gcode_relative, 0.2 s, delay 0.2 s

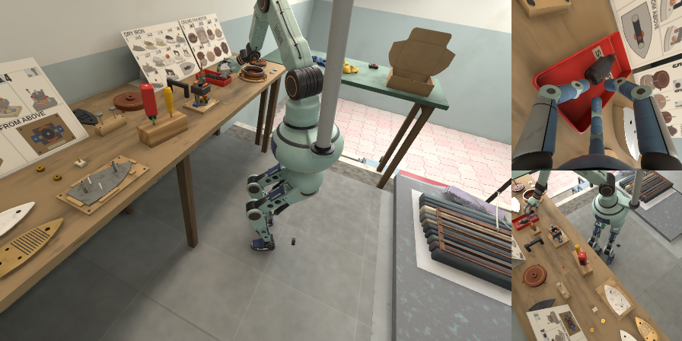R 351 -522 873, 72 -24 -65, 3 -92 38, 26, tips 0 -21 147, 19 11 146, -18 10 147. Base. Camera 193 950 1412, -7 -75 -66, -99 0 10

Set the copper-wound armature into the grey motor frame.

G91 G1 X3.7 Y6.3 Z40.4 A1.9 B3.1 C0.4 S26.2
